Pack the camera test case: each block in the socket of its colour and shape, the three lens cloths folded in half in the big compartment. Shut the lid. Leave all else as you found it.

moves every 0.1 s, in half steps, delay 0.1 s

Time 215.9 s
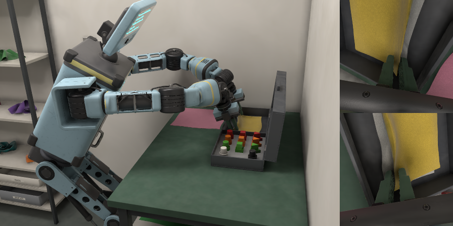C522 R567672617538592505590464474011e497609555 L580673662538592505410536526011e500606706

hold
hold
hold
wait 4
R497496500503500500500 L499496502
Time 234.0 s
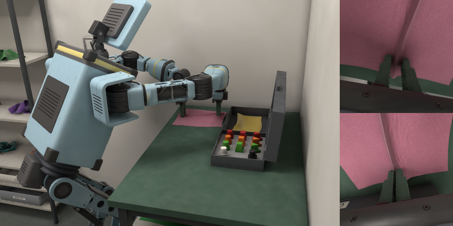C522 R553672667500600500527500596002e527610595 L508679679500600499474499404013e440608713

hold
hold
L500506500502500501497
hold
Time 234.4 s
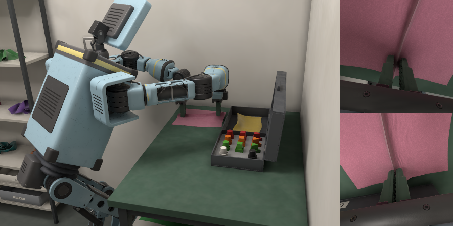C522 R553672667500600500527500596002e527610595 L508679679500600499474499404008e440608713

L499506502500500500500
hold
L499506502500500500497
hold
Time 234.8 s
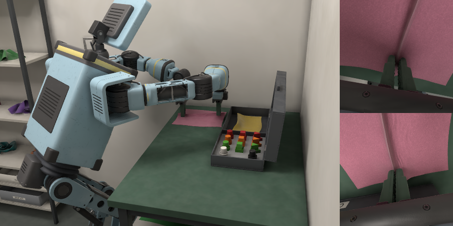C522 R553672667500600500527500596002e527610594 L508679679500600499473499404003e440608713

L500506503500500500504
hold
L500506503500500500495
hold
hold
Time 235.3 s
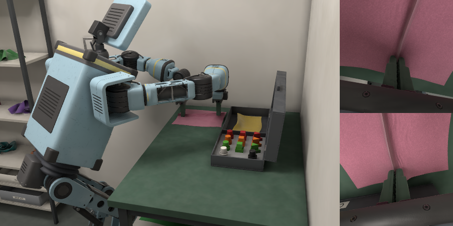C522 R553672667500600500527500596002e527610594 L508679679500600499473499404002e440608713

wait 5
R502500501500498500500 L500502503502498501500
R502498501 L500496503
R500494500 L499490502
R500492500 L500482500
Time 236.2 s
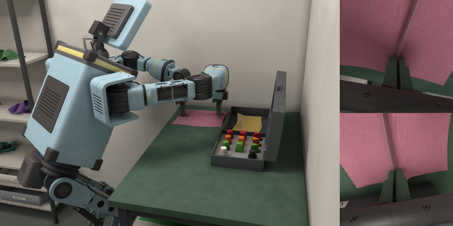C522 R553671667500600500526500597002e527610595 L508678680500600500474500403002e440607713

R500492500 L500480500
R500492500 L500480500
R500492500 L500482500
R500492500 L500480500
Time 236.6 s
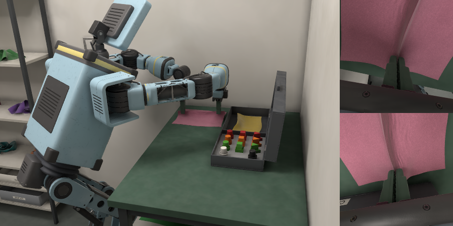C522 R554670667500600500526500597002e527610594 L508674680500600500474500403002e440606713

R500492500 L498478499
R500490500 L498476499
R500480500 L500470500e498476499
R500470500 L500464500
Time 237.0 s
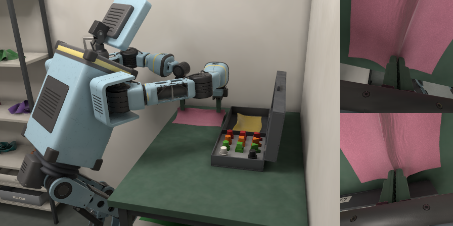C522 R554667667500600500526500597002e527609594 L508669679500600500474500403002e439603713

R500460500 L501458498
R500456500 L498456499
R500454500e497470500 L500452500
R500454500 L500452500
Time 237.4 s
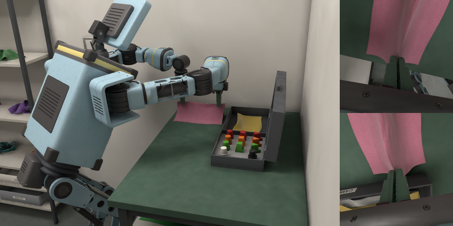C522 R553659667500600500526500597002e527605594 L508659679500600500474500403002e439598713

R500452497500502500500 L500454500500502500500
R498454496500504500500 L500454503500504500500
R498452493500508500500 L502452504500508500500
R498452490499510502500 L502452507500512500500
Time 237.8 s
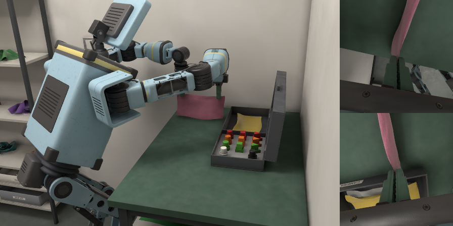C522 R553648667501600500528500596002e527599594 L508649680500600500472500404002e438593712

R498452485499514502500 L503454508500514500500
R495454482500518500500 L505454510500518500500
R494454479500522500500 L505454510500520500500
R493458478500522500500e500474479 L506458511502522501500e501478487
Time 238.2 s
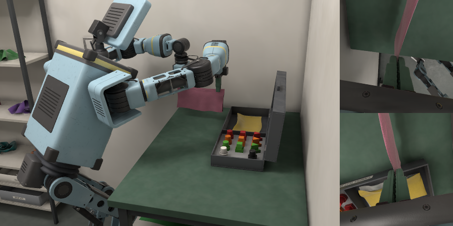C522 R552636663500600500541500591002e527594590 L509637682500600500459500409002e438588711

R493462481500520500500 L508464509502520501500e500478484
R493468483499518502500 L506468508500518500500
R495474488499514502500 L506474508500514500500
R497480492500510500500 L505482507500510500500
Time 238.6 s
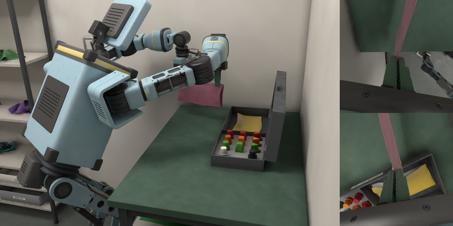C522 R551629659500600500553500585002e527589587 L511630684500600500447500415002e438585708

R498488493500508500500 L503488503500508500500
R500494494 L502492501
R500498497 L502496501
hold
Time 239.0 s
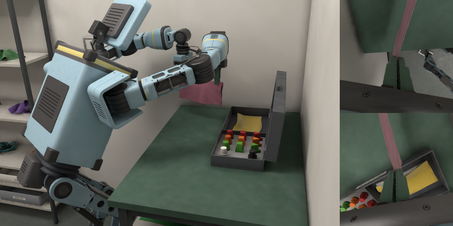C522 R550627658500600500556500583002e527589586 L512628684500600500444500417002e438584707

hold
hold
hold
hold
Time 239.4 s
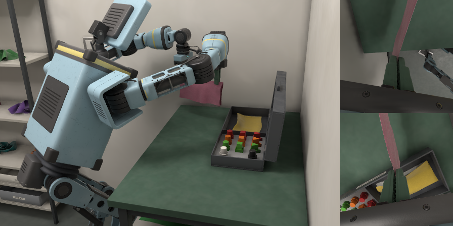C522 R550627658500600500556500583002e527589586 L512628684500600500444500417002e439584707

hold
hold
hold
hold
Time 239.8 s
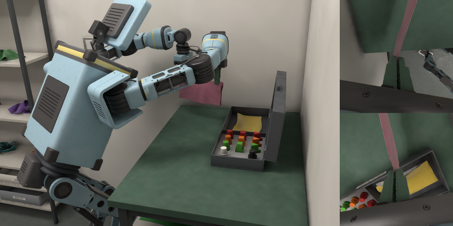C522 R550627658500600500556500583002e527589586 L512628684500600500444500417002e439584707

B500500498
B501501491
B502502479
B503504467
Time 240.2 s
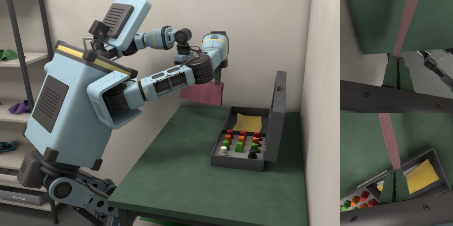C522 R552627654500600500558500581002e526589582 L514628682500600500442500419002e442584707

B503505456
B504506446
B505507437
B506508431
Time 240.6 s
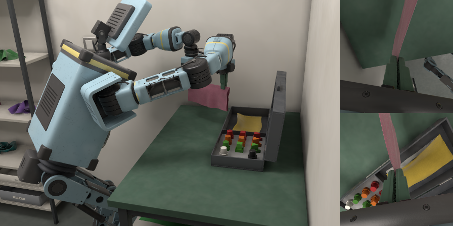C522 R557627635500600500569500573002e523589570 L523628667500600500431500427002e452584703

L499500502500502500500 B507508427
L499500502 B507508425
B506508424
B506508425
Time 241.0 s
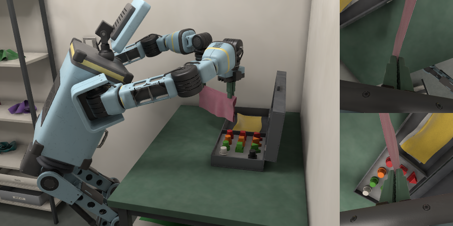C522 R559627598500600500585500553002e508589542 L535628638500600500415500447002e477584689

B506508428
B506507434
B505506442
B504505451
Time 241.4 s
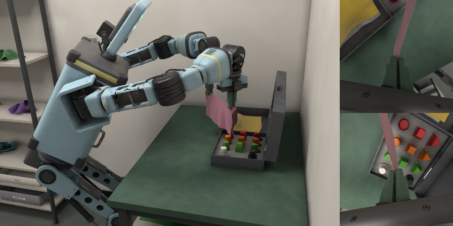C522 R554627569500600500594500535002e493589524 L538628613500600500406500466002e492584674

B503504462
B502503473
B501502485
hold
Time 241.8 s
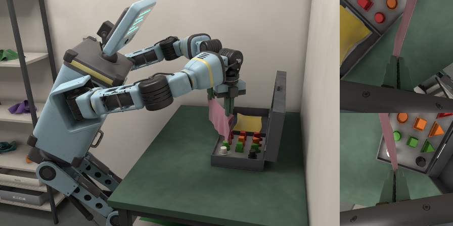C522 R550627557500600500596500527002e486589518 L538628602500600500403500474002e497584668

hold
hold
hold
R500500500 L500500500
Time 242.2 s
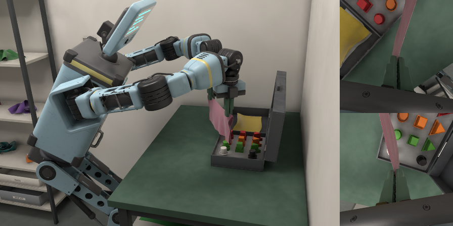C522 R550627557500600500596500526002e485589517 L538628602500600500403500474002e498584667

hold
hold
hold
hold
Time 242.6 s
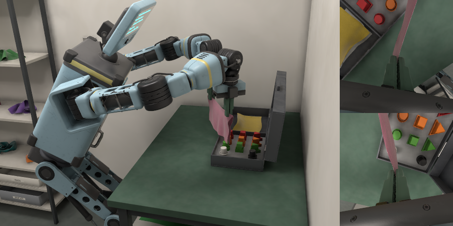C522 R550627557500600500596500526002e485589517 L538628602500600500403500474002e498584667

hold
hold
hold
hold
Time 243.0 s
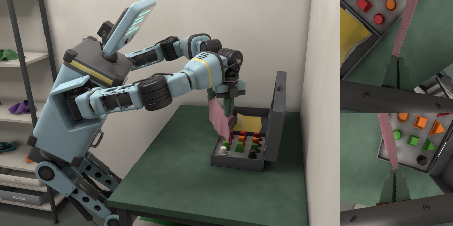C522 R550627557500600500596500526002e485589517 L538628602500600500403500474002e498584667

hold
hold
hold
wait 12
R500500503500502500500 L503500505
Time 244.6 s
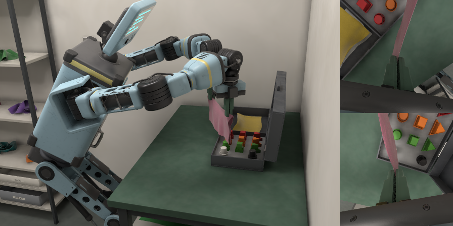C522 R550627557500600500596500526002e485589517 L538628602500600500403500474002e498584667

R502500507501506498500 L508500509503504500500
R502500513501508498500 L511502515504508498500
R503502518503510497500 L516502522504510498500
R504502525505512497500 L523500531505512497500
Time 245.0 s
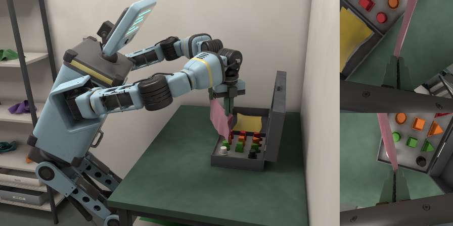C522 R551627559501600501598499522002e486589518 L540629604501600501402501478002e498584668

R506502532507514495500 L529502539507514495500
R507502541505518494500 L536502547508518494500
R507502549507522492500 L543502554508522494500
R508502555508524491500 L546502559508524491500
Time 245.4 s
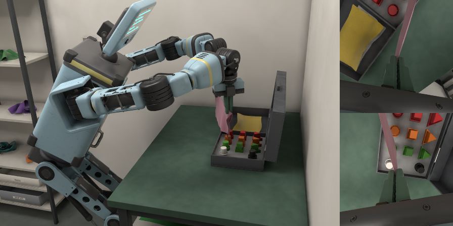C522 R552628567505600505599494510002e487590520 L547629613505600506401506490002e498585671

R509502559508526491500e507496517 L549504562509526489500e502498531
R510502562508526488500e507494519 L552504562509526489500e500496530
R512502562508524488500e507496522 L555502562508524488500e501500533
R518506561506522487500e510498528 L556504557506522484500e501502535
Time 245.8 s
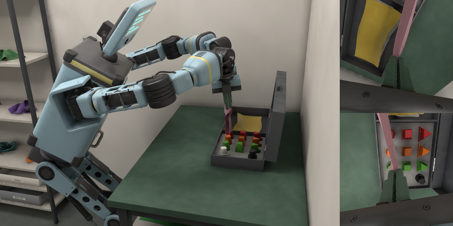C522 R554629582516598510598485489002e489589525 L560630628515598510402514512002e499585679

R525506559505522483500 L559506557506520481500
R532506557501518477500 L562508554503516479500
R540508554498514475500 L564508551500512476500
R549510551497510473500 L565510550498508472500
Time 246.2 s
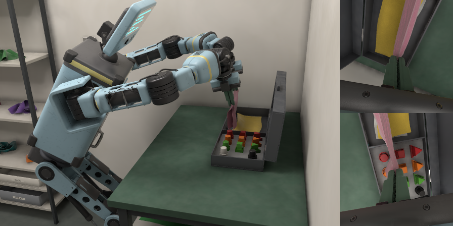C522 R561630595532594509592471475002e492589533 L573631640531595509407529525002e499587687

R557510545497506470500 L567510545495506469500
R560510537494502468500 L565512541494502468500
R562512533491500468500e508502542 L563512537494498468500e496510534
R558512527491500471500 L559510533495498469500e497508527
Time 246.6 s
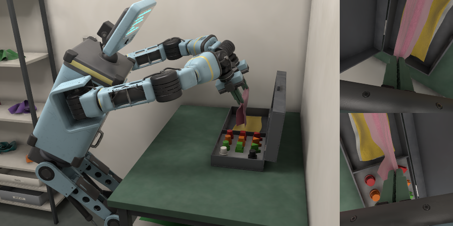C522 R574633604552585504583450475002e494591543 L587634648552585504417549525002e499590696

R554508524494498473500 L553508528495498472500e497516524
R545508518494498476500 L544510523494498476500
R538506515494500479500 L538506520496498480500
R530504511495500485500 L529504518496498483500
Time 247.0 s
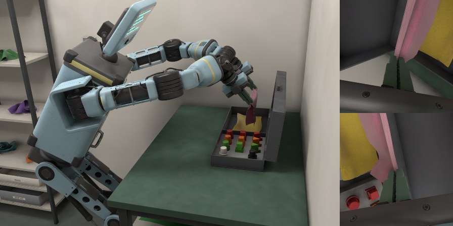C522 R583634609565576502575437478002e495593548 L596636653565576502425563523002e499593699

R523504507495500488500 L522504514496498486500
R517502505497500492500 L516504509
R510502501497500495500 L510502506498498496500
R505502497 L506500502
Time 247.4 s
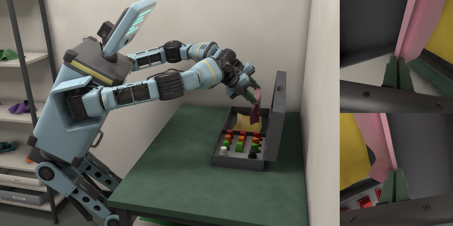C522 R587635611570571501570431480002e496594553 L600636655570571500430568522002e499595701

hold
hold
hold
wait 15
R501504496 L500504503
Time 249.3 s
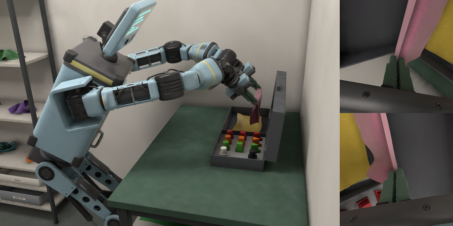C522 R587635611571570501569431480002e496595553 L601636655571571500431569521002e499595701

R501510496 L500510503
R501518496 L502520501
R502526494 L503526500
R504530493498502499500 L506528500498498496500
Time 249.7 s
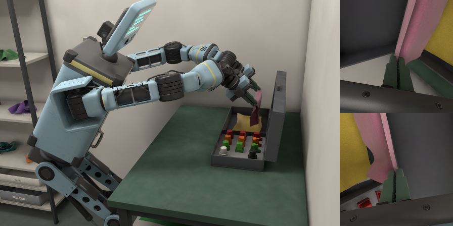C522 R587638612571570501569431480002e496596553 L601639656571571500431569521002e500596701

R508528491498502496500 L508528499
R514524491497502495500 L513526498497498495500
R516522490495502493500 L517522496497500492500
R516520490494502492500e501508508 L518520497497500492500
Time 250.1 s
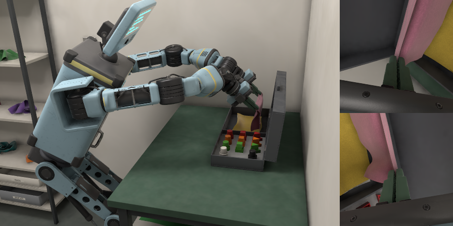C522 R590644611573568500567428480002e497599554 L603645655573568499433572520002e500600700

R516520490495502490500e502506510 L518518497497500492500
R514518491 L513520498
R508520491 L507522498
R500520494497500503500 L499520502
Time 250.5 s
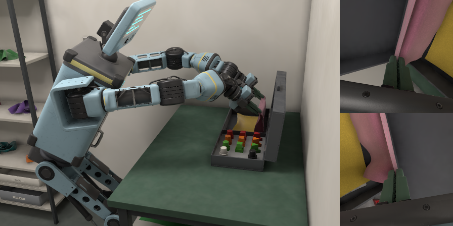C522 R593648610576565498563425481002e497602556 L606649654576565497436575520002e501603699

R491518498500500506500 L492518503500498503500
R484516500501502508500 L486516507501498508500
R482514500501502511500 L481514507502498513500
R479514503502500513500 L479512508502498513500
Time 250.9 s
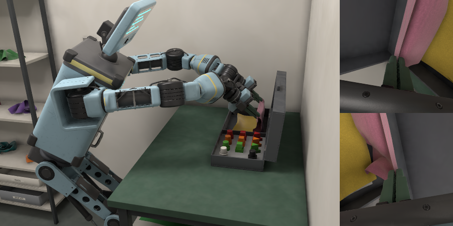C522 R590652611572569499568429480002e497603556 L603654655572569498433571521002e501605700

R476514503502500513500 L478512507502498513500e498490506
R476514500502502513500 L475512507504498514500
R476512500504502514500 L475514507504498514500
R476512503504500514500 L476512509502498513500
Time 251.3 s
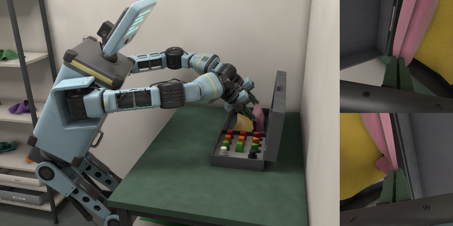C522 R585655612567575501573435478002e497604555 L598656656566575500427564522002e500604701

R476514503502500513500 L476514509504500514500
R476516503502500513500 L476514509505500512500
R477516501502500513500 L478514507504498511500
R479518503502500513500 L479516508502498513500
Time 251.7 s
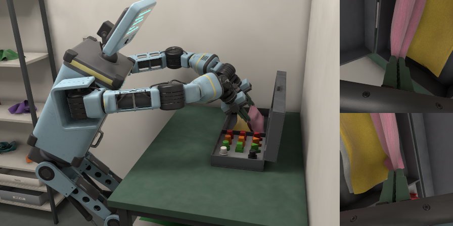C522 R580658614559580503579443477002e497605553 L593659658559581502421557525002e500603702

R479518503502500513500 L479518508502498513500
R479518503501500511500 L481518507504498511500
R480518501501502511500e498502499 L481518507504498511500
R480518501502502510500 L481518507502498510500
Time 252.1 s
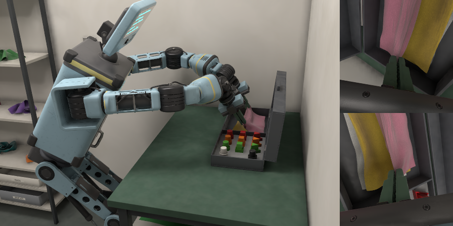C522 R576662615553585505583450476002e497606553 L589663659552585504417550525002e500604703

R483518501502500510500 L481518507502498510500
R483518501501500511500 L483518507502498510500
R483518501499502510500 L483518507501500508500
R483516501499502510500 L483518507501500508500
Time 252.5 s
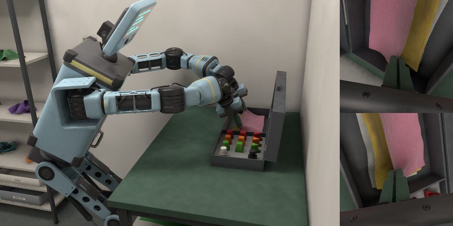C522 R571666616546589506587457474002e497608553 L585667661546589505414543526002e500605705

R485516502499500510500 L483516507501500508500
R486516501499500507500 L485516505501500508500e497496503
R486516501499502507500 L485516505501498508500
R487514499499502507500 L489512504499498507500
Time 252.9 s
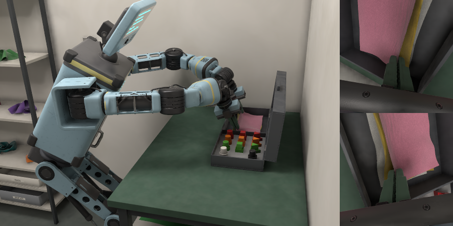C522 R568669618541591506589462473002e497610554 L581670662540591505411538527002e499605705

R490510499498500506500 L492510503
R496504499497500503500
hold
hold
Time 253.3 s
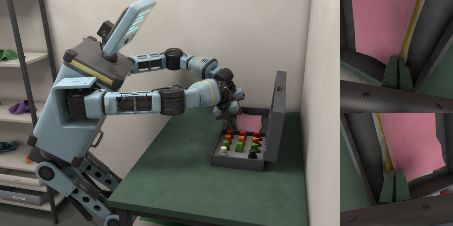C522 R567671618539592505589464473002e497610555 L580672662539592505411536527002e499606706

hold
hold
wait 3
R498500496499500502500 L499500502500500503500
R497500497499500504500 L496500502502500504500
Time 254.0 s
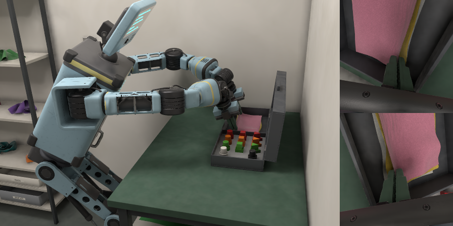C522 R567671618538592505589464473002e497610555 L580672662539592505411536527002e499606706

R494500498502500507500 L494498500502498507500
R491498498502500510500 L493498502502498510500
R491498498502500513500 L490498502504498514500
R489498501502500515500 L488498505505498515500
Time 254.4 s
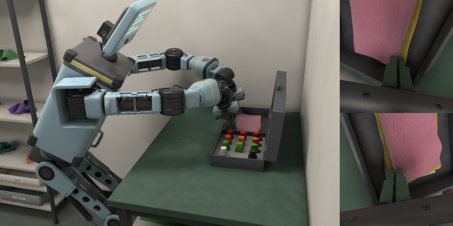C522 R566670618534594507591468473002e497610555 L579672663534594506409531527002e499606705

R490498499502500515500 L489496504504500514500
R490498499502500513500 L490496502504500511500
R493500499502500510500 L493498502503498508500
R497500497 L497500500503498505500
